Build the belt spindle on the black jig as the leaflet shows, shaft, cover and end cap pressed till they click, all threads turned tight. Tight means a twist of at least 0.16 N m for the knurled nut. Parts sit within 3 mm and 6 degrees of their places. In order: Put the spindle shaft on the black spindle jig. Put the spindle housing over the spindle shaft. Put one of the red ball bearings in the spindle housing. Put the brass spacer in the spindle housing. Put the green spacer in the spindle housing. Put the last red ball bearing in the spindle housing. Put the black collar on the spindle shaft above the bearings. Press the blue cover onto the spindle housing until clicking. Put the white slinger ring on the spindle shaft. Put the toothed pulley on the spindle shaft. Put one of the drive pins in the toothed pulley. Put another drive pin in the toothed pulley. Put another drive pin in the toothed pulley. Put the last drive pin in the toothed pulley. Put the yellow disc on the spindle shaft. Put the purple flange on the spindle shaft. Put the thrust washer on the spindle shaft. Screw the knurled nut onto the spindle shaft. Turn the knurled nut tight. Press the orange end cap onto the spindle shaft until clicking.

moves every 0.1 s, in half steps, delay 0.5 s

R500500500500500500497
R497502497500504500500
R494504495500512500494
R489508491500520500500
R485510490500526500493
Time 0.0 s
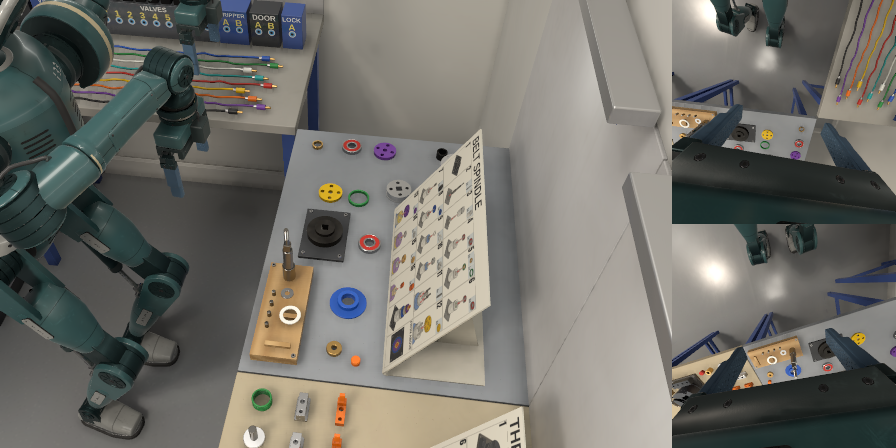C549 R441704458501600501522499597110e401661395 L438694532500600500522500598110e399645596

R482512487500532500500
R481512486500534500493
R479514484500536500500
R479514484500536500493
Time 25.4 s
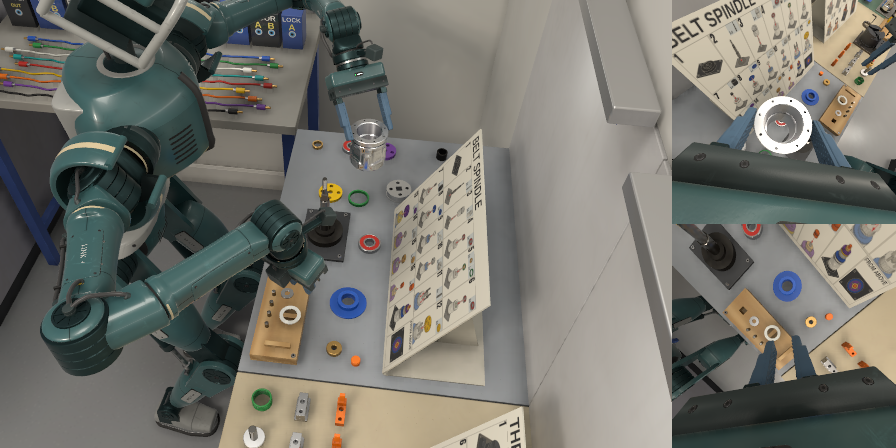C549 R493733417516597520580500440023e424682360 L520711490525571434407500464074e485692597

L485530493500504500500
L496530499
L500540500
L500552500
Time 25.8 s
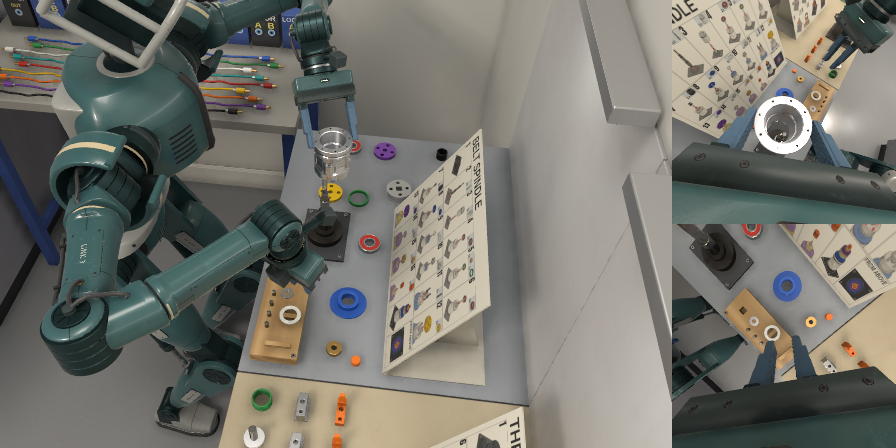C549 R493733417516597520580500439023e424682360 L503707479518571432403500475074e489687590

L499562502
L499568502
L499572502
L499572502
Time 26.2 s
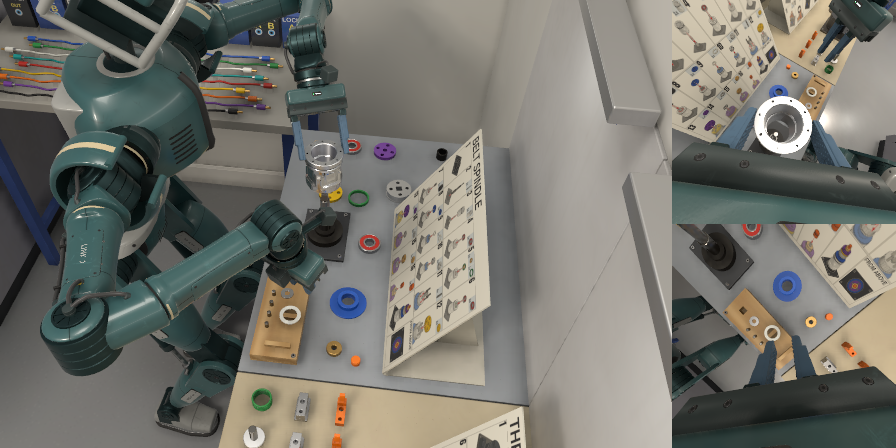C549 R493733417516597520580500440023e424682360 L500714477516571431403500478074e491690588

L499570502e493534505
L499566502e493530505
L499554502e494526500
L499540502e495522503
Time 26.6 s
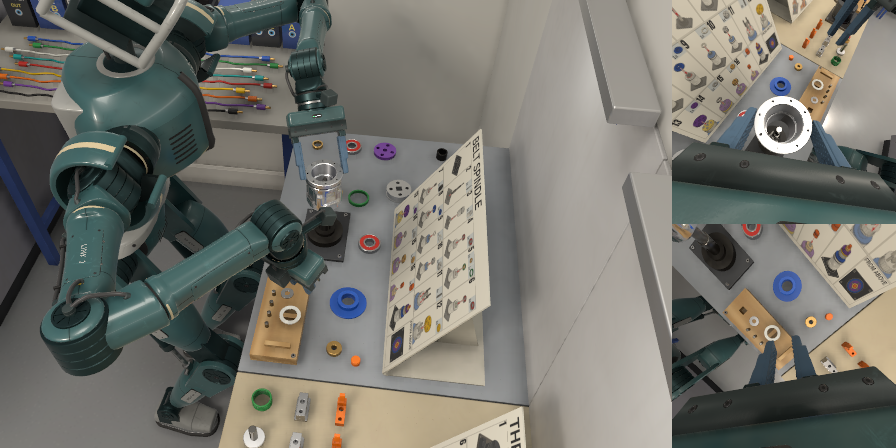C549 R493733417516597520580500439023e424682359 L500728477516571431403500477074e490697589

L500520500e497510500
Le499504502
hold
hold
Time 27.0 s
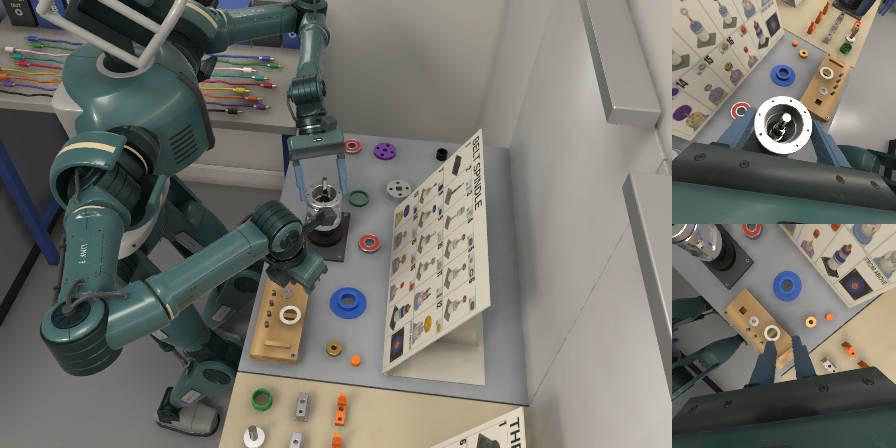C549 R493733417516597520580500439023e424682359 L500743477516571431403500477074e489705590

hold
hold
hold
L502500507
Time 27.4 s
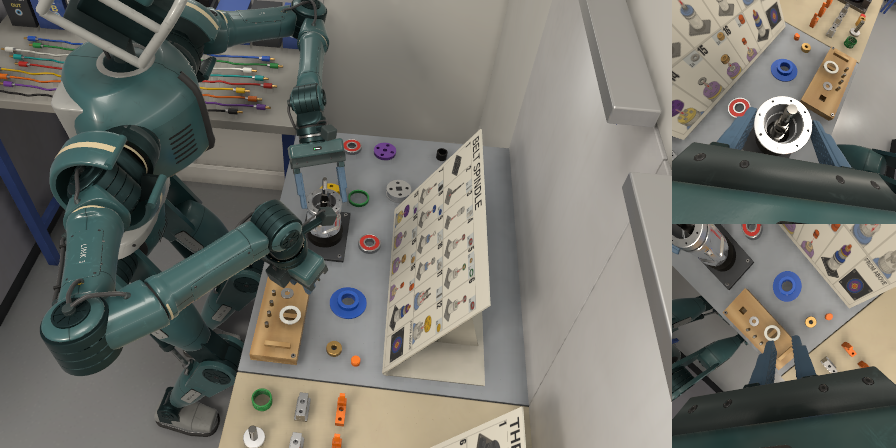C549 R493733417516597520580500439023e424682359 L500747477516571431403500477074e488708590

L504502511
L502506510
L500508506
L502510501
L500510500
L498512499
L499514502
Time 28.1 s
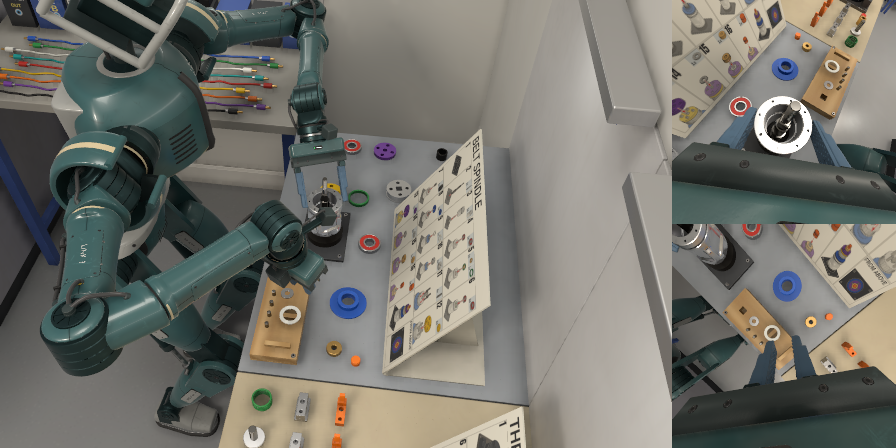C549 R493733417516597520580500439023e424682359 L501748478516571431403500477074e487708591

hold
hold
hold
hold
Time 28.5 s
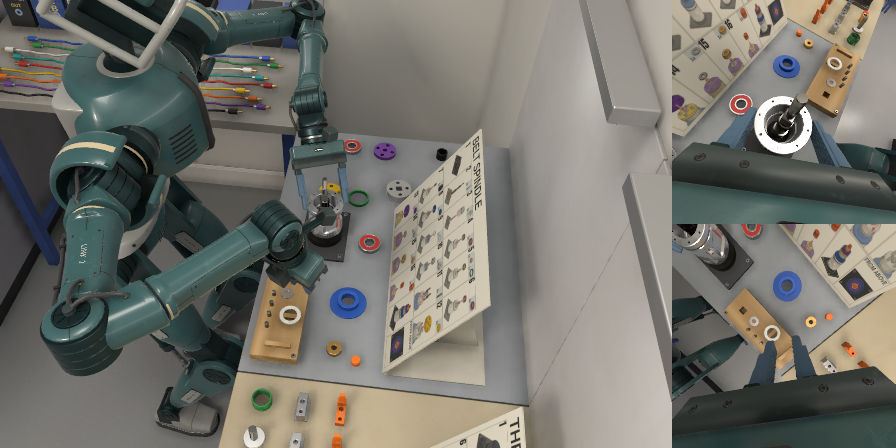C549 R493733417516597520580500439023e424682359 L501750479516571431403500477074e487710592

hold
hold
L499496502
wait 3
L500500500500500500513
hold
hold
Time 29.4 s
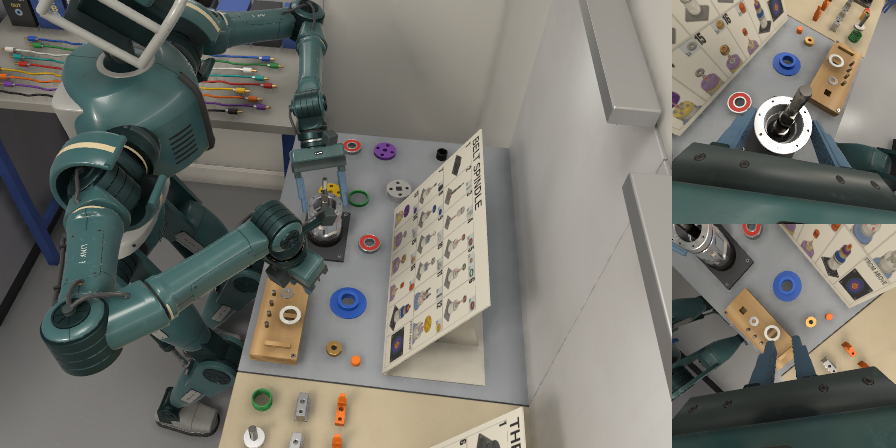C549 R493733417516597520580500439023e424682359 L501752479516571431403500477074e486711592

hold
R505504510503498500500 L499492504
R515512526505494497500 L496476510
R527522545509488492503 L495468530503500500494e489470525
R537532564514484491500e546490514 L493476560507500501500e471464546
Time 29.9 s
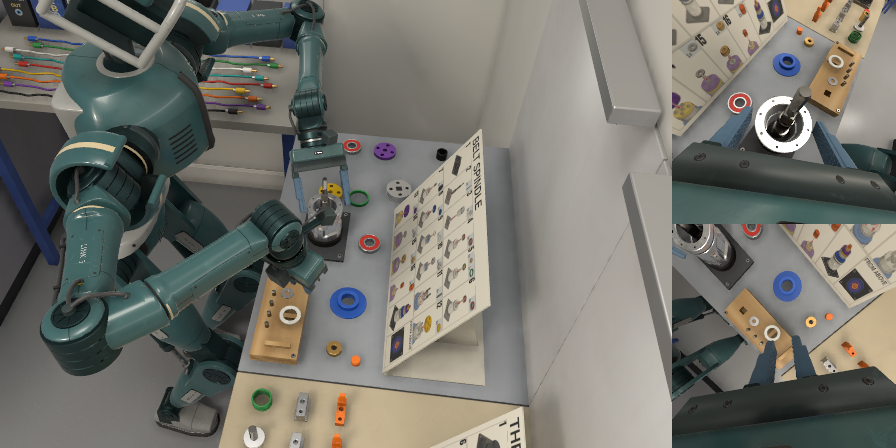C549 R493733417516597520580500439023e424682359 L501752479516571431403500477087e486711592

R546536578518480489511e561492519 L497492585509500502482e452468564
R554538584519478487500e570502524 L507508596510500504500
R558540582520478489520e573508529 L512524598510500504481
R559540581522478490500 L514532597510500504500
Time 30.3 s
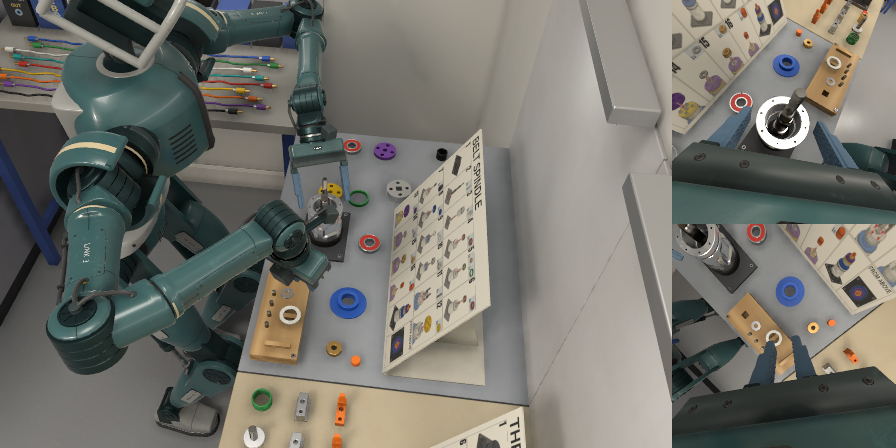C549 R495735420517596523581500442023e426681360 L500749480516571431403500477087e486710593

R557540584522478490515 L510534599510500504489
R551540587522478490500 L502530598511500502500
R546542590522478493500 L493530600511500502496
R543542591522478493500 L486526599510500504500
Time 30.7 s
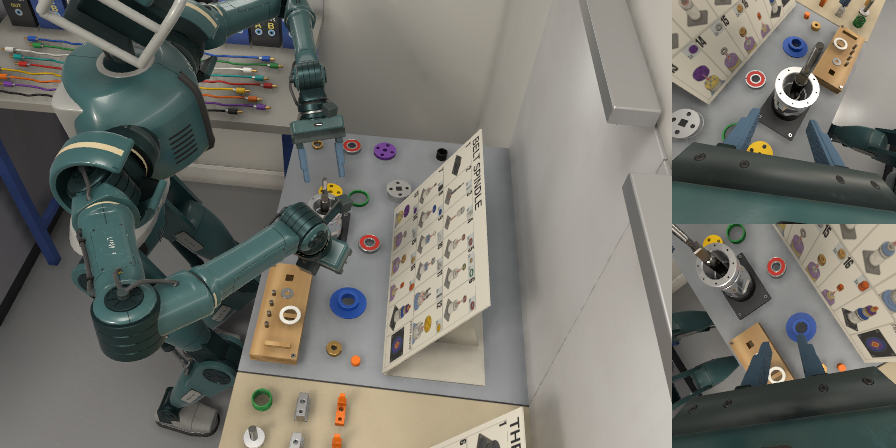C549 R505743437519591538589500455040e438681364 L501748498515575436403500477061e477703605

R540542588522478493500 L481524598510500504500
R535540578520480496500 L478522598510502504500
R525538559515486498503 L478522592510502504500
R514538533510494498500 L477520584509500502500
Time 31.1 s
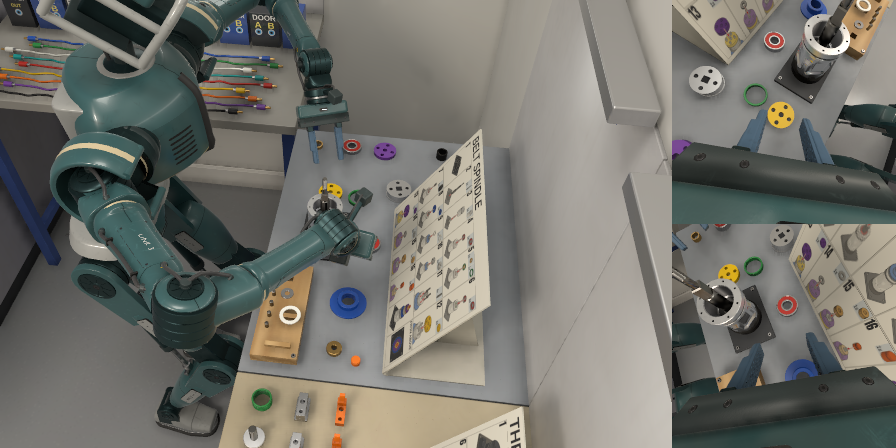C549 R517751455517582555596500471060e455686372 L502755520514580442403501477042e461701616

R505528512504498498500 L480522562507500501500
R502512501 L488528532
L498524511
L502512501
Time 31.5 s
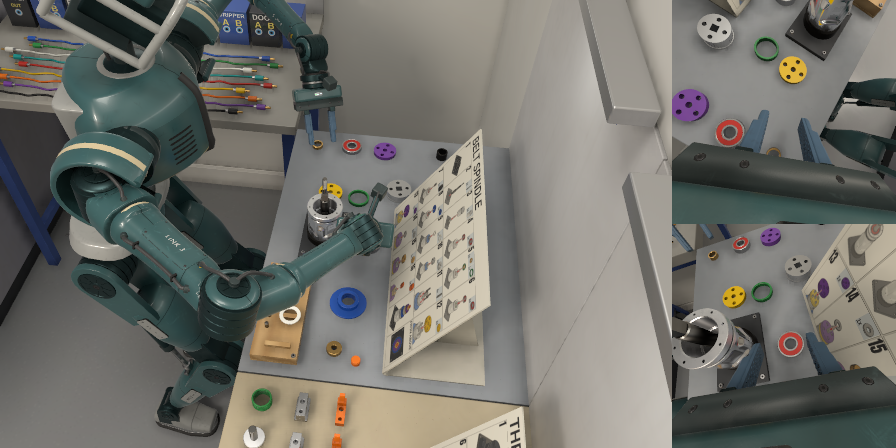C549 R525760473510573568599500486060e467699383 L498760541512584448403500477042e444697623

R500500500
L500500500
hold
hold
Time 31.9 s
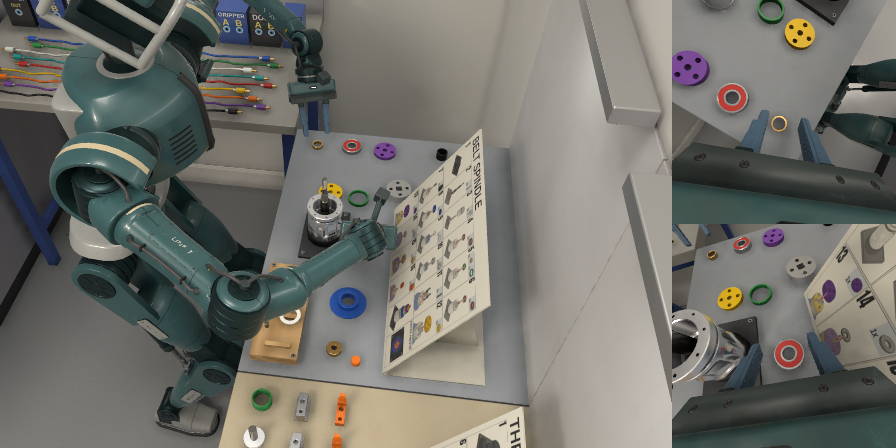C549 R526765476509571570599500488063e469705386 L495765552512586451403500477042e434694625

R500516500
R500532500
R501538498
R501528498e502512507
R500516500e502502504
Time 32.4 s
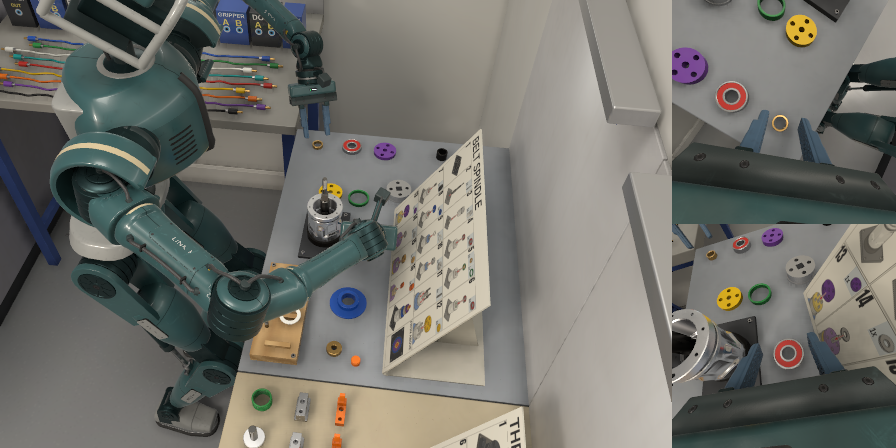C549 R526765476509571570599500487063e469705386 L495766552512586451403500477042e434695625

hold
hold
R500500500500500500474
hold
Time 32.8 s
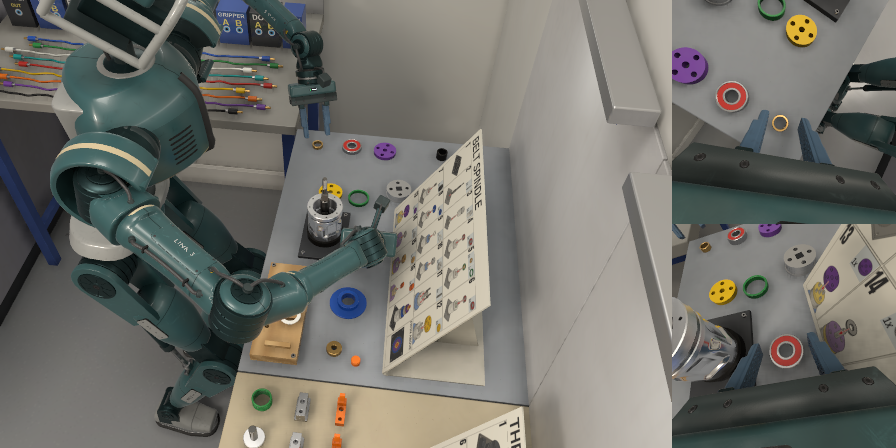C549 R526771476509571570599500487063e469708387 L495766552512586451403500477042e434695625

hold
hold
hold
hold
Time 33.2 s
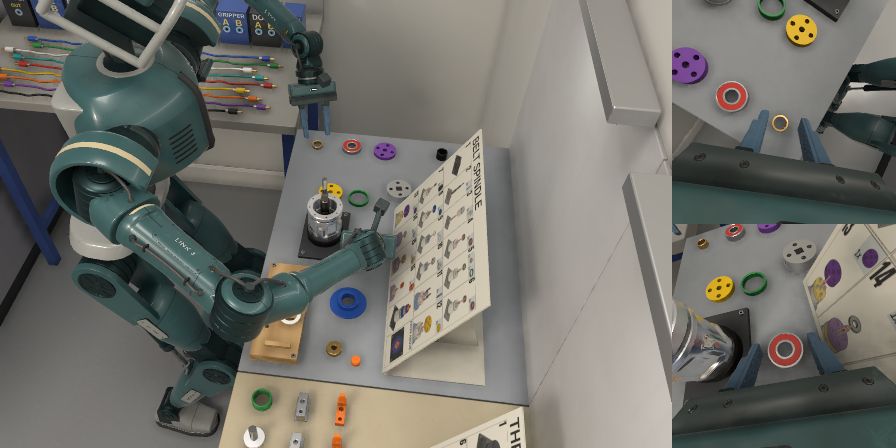C549 R526772476509571570599500487062e470708388 L495766552512586451403500477042e435694625

R500482500
R500462500
R497438500
R494422500
R493408502
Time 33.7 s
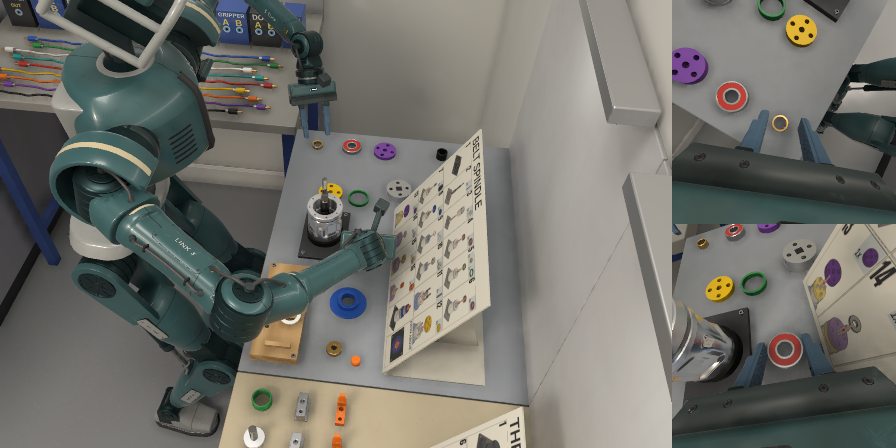C549 R526772476509571570599500487048e470708388 L495766552512586451403500477042e435694625

R489404504
R486400504e491442486 Le500502500
R480402504
R472404508
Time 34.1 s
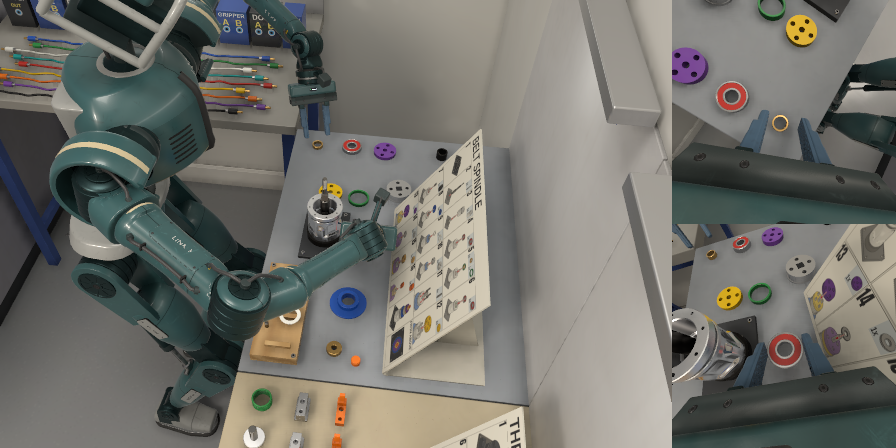C549 R526763476509571570599500487048e469704386 L495766552512586451403500477042e435694625

R461410511
R442426518
R428446522
R425470522
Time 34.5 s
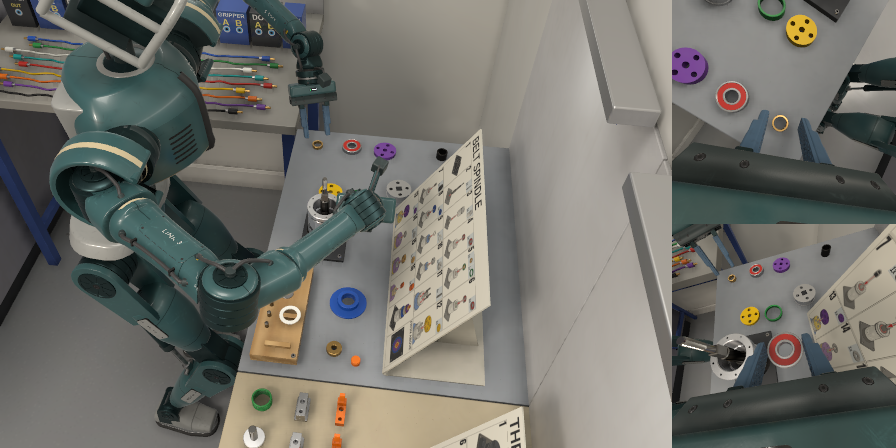C549 R523742476509571570599500487048e468693383 L495766552512586451403500477042e435694625

R435490517e482476490
R460510510
R486522504
R499520502
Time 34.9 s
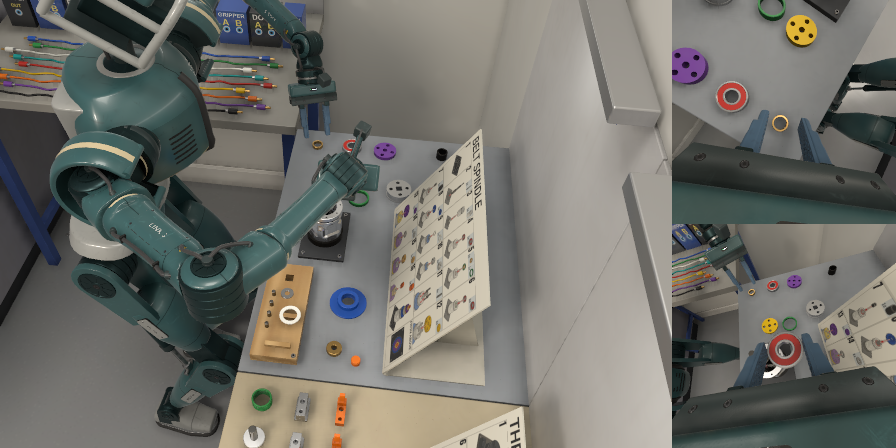C549 R513725479509571570599500487048e464683380 L495766552512586451403500477042e434694625

hold
hold
hold
hold
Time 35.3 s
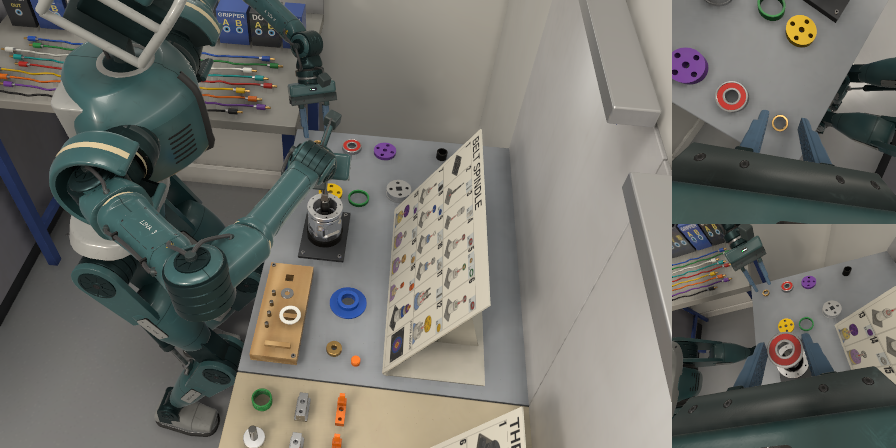C549 R501724482509571570599500487048e460678378 L495766552512586451403500477042e435694625

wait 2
R500508497
R500522497
R500538497
R500550500
R500554500
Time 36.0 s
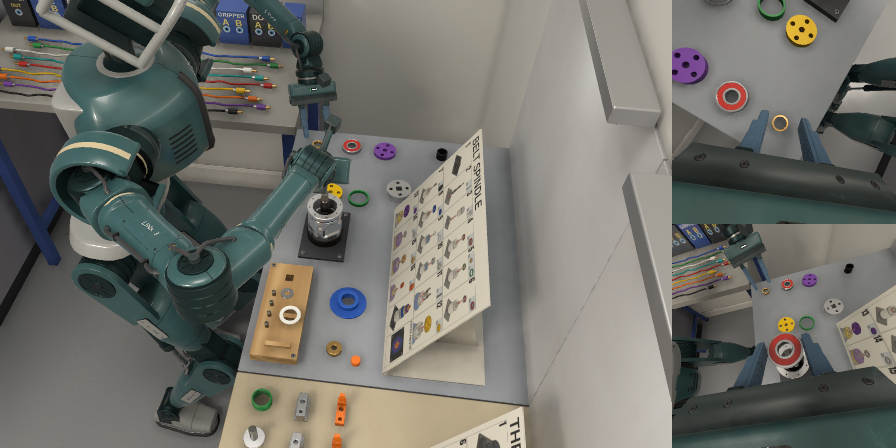C549 R501726482509571570599500488048e460679378 L495766552512586451403500477042e435694625

R500552500
R500538500
R500524500
R498520499
